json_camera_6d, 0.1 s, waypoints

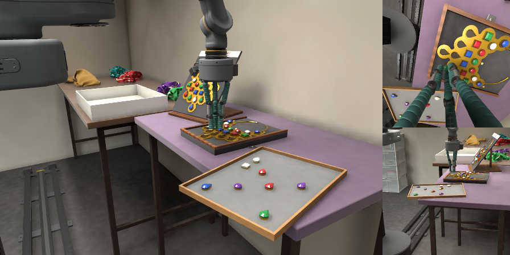R 76 -12 882, 2 96 29, 2 -29 96, 16. Camera 325, -3 -95 -30
{"arm": {"position": [0.076, -0.012, 0.882], "rotation": [-1.000, 0.013, 0.020, 0.015, -0.288, 0.957], "gripper": 0.016}}

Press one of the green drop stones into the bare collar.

{"arm": {"position": [0.067, -0.025, 0.923], "rotation": [-1.000, 0.018, 0.010, 0.004, -0.297, 0.955], "gripper": 0.009}}
